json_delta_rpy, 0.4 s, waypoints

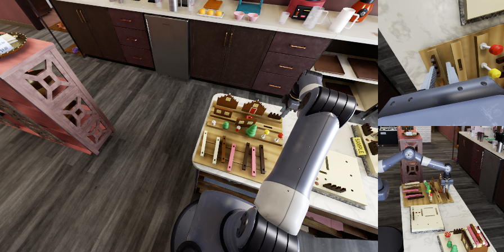R 696 -108 108, 0 0 -100, -100 -5 0, 28. Base. Camera 9 179 752, 53 21 -82, 37 -93 0

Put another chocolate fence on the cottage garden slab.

{"arm": {"position": {"x": 20.6, "y": 16.3, "z": -12.5}, "rotation": {"roll": 0.0, "pitch": -0.4, "yaw": 0.2}}, "base": {"forward": -0.1, "left": -0.1, "turn_left": 0.0}}
